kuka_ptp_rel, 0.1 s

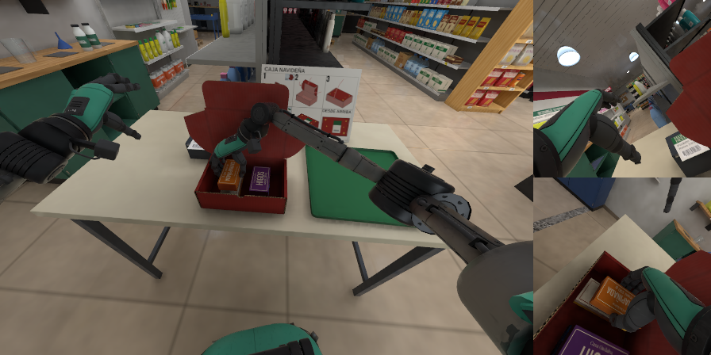R joints 74 23 -62 78 82 -68 -32, 564 15 877, 0 1 -100, 23 97 1, 51, tips 15 14 124, 21 80 125, 4 80 125, -13 80 121, -28 77 109. L joints 33 56 -20 119 13 -29 48, 624 224 1061, 79 -20 -58, -57 14 -81, 96, tips 15 12 123, 21 -106 124, 4 -106 125, -12 -107 122, -28 -104 102. Torso joints 216. Base. Camera 155 -15 1267, 69 -14 -71, -18 -98 3

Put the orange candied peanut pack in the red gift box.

R: PTP_REL {A1 -0.32, A2 -0.06, A3 -0.08, A4 -0.16, A5 -0.14, A6 0.28, A7 -0.22}
R: GRIP(51.6)
R: SET_thumb({thumb_x 0.1, thumb_y -2.7, thumb_z 0.1})
R: SET_index({index_x -0.1, index_y 1.5, index_z 0.0})
R: SET_middle({middle_x 0.0, middle_y 1.1, middle_z 0.2})
R: SET_ring({ring_x 0.0, ring_y 1.6, ring_z 0.1})
R: SET_little({little_x -0.1, little_y 1.7, little_z 0.0})
